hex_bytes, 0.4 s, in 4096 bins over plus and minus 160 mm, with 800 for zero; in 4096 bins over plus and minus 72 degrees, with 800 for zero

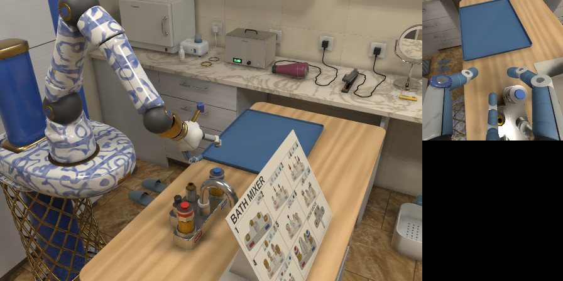R -29 623 1003, 44 68 58, 42 42 -81, 60, tips 0 -38 147, 33 19 147, -33 19 147. Base. Camera 810, -1 52 86, 100 2 0

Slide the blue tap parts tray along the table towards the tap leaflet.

717598B966DA6BE890943800800800800800800800800800800800800
